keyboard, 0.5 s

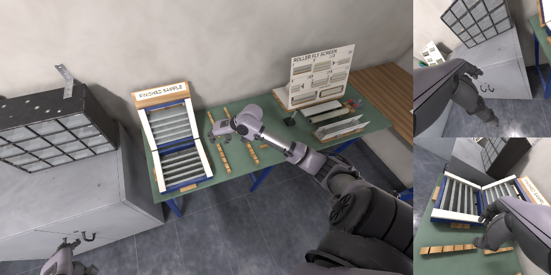R 61 726 431, 0 100 1, -99 0 17, 38, tips 15 21 125, 23 73 126, 5 73 125, -11 40 66, -27 37 59. L -378 670 -27, 0 100 0, 74 0 -67, 96, tips 15 12 123, 26 -105 124, 5 -106 125, -16 -106 122, -40 -102 103. Base. Head -48 58. Camera 887, 0 85 53, 100 0 0

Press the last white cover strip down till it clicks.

R> d16 r3 w6 e1 x1
